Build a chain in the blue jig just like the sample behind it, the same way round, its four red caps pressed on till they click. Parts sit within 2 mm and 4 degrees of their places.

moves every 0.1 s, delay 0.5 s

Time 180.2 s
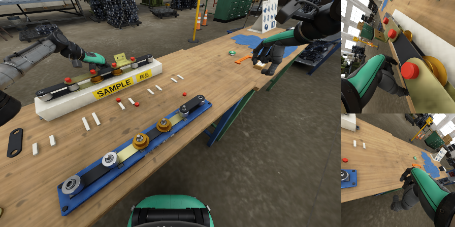C550 R577554346500600500500500600029t516516607i516578608m506543574r490540566l479539559e620543258 L407587393481596522424500435058t515503625i515403625m506457574r490460566l479461559e405538287 E500540

L499506500
L499512500500501501500
L500515500
L499514499
L500508499
L500502500
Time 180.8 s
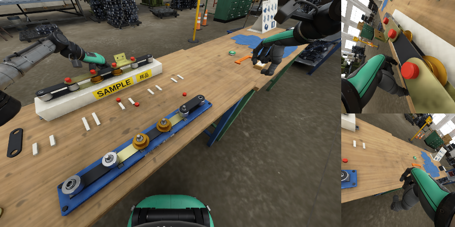C550 R577554346500600500500500600029t516516607i516578608m506543574r490540566l479539559e620543258 L406587393481596522424500435058t515503625i515403625m506457574r490460566l479461559e405538286 E500540

hold
hold
L494499494
L486499488
L478499482
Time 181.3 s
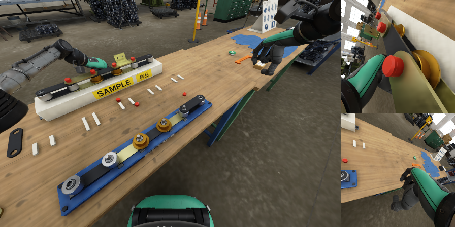C550 R577554346500600500500500600029t516516607i516578608m506543574r490540566l479539559e620543258 L406593393481596522424499435058t515503625i515403625m506457574r490460566l479461559e406541287 E500540

L475499478
L473499477e474497477
L473499477
L473499477
L473499476
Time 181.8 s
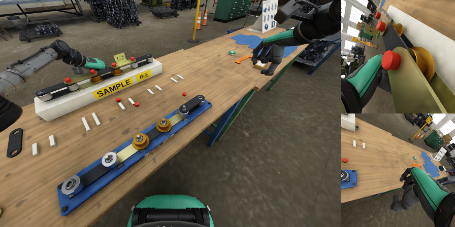C550 R577554346500600500500500600029t516516607i516578608m506543574r490540566l479539559e620543258 L404593391480596522424499435057t515502625i515403625m506457574r490460566l479461559e402541284 E500540

L473500476t500502499
L473500477500500500500
L473500477
L473500476
L473500476
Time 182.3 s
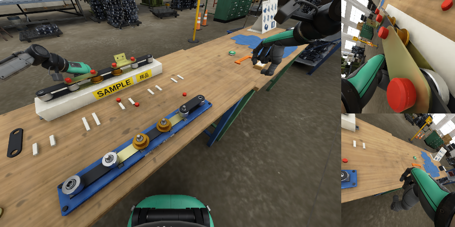C550 R577554346500600500500500600029t516516607i516578608m506543574r490540566l479539559e620543258 L390593379481596522424499435057t515502625i515403625m506457574r490460566l479461559e390541273 E500540

L473499477i500501500
L473500477t500499500
L474500477
L474499476
L473499476
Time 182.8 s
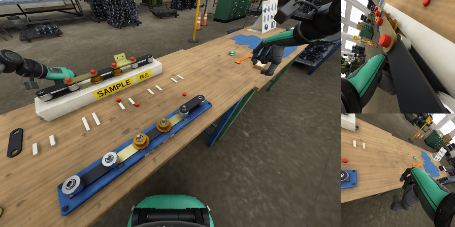C550 R577554346500600500500500600029t516516607i516578608m506543574r490540566l479539559e620543258 L376593367481596522424499435059t515504624i515402625m506457574r490460566l479461559e381541262 E500540

L473499477
L474500477
L474500477
L475500478
L479500482
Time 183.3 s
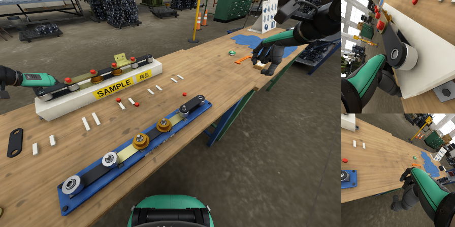C550 R577554346500600500500500600029t516516607i516578608m506543574r490540566l479539559e620543258 L362593355481596522424500435058t515503624i515403625m506457574r490460566l479461559e377540252 E500540

L484500486500500501500
L492500492
hold
hold
L504495503
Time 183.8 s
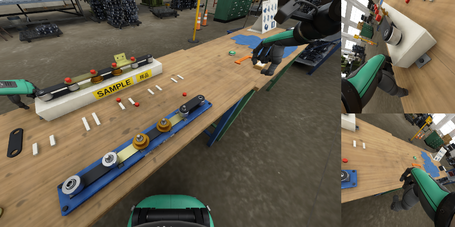C550 R577554346500600500500500600029t516516607i516578608m506543574r490540566l479539559e620543258 L347593342481596522424500435058t515503624i515403625m506457574r490460566l479461559e374538245 E500540

L509490507i500501501
L515486512
L519486516
L525491521500501499500e503497512
L529497525i500500499
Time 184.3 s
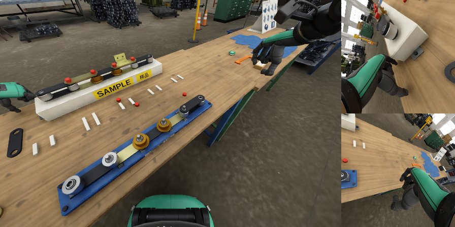C550 R577554346500600500500500600029t516516607i516578608m506543574r490540566l479539559e620543258 L344593339481596522424499435058t515503624i515403625m506457574r490460566l479461559e374538243 E500540

L531499528500501500500
L532500528500501500500
L532500528500501499500i500499500
L531500526500501499500
L528500523500501500500
